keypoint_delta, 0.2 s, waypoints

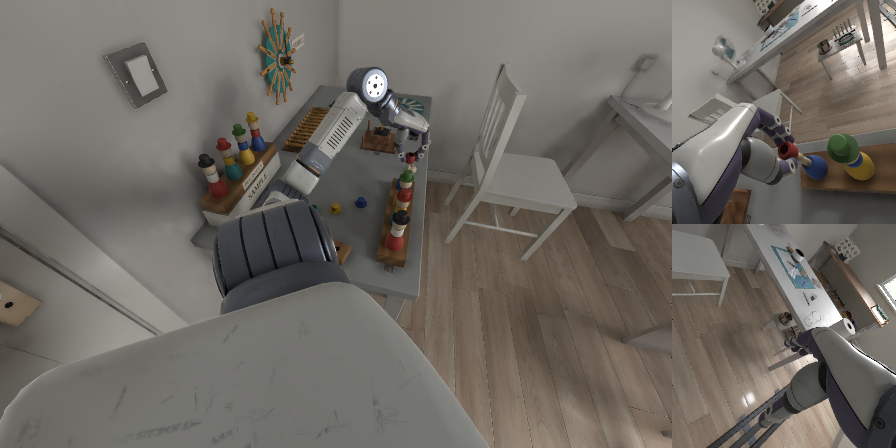R 517 196 174, 0 100 0, 94 0 33, 96, tips 15 -12 123, 21 106 124, 4 106 125, -13 107 122, -28 104 102. L 201 386 589, 15 99 2, -98 15 -12, 19, tips 15 -28 124, 24 -61 126, 6 -63 125, -10 -43 55, -22 -42 51. Base. Head 71 48. Camera 1309, 0 75 67, 100 0 0

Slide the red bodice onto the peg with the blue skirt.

R500500500 L500506500514497502486501498t502483495i498510497m500508497r500500500l500500500 B500500500
